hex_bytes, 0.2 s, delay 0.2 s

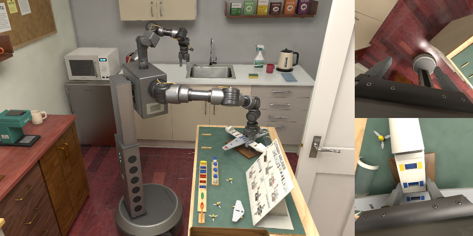R 452 1000 1542, 0 100 0, -78 0 -62, 56. L 41 696 2254, 0 100 0, 44 0 -90, 110. Base. Camera 1080, -1 46 89, 100 2 0

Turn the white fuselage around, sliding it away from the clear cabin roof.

7BB7E07FD8107FA647A18800800800800800800000800800800
